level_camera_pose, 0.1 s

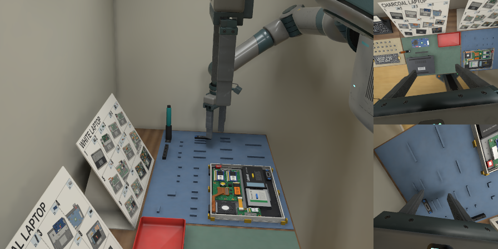R 137 675 1534, 0 100 0, -60 0 -80, 77. L 68 223 715, 0 100 0, 0 0 100, 128. Base. Camera 736, 1 39 92, 100 -3 0
R534669633500600500440500420077 L517556429500600500500500600128 B500500500

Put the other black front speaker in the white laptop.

R528670643499600500408499462077
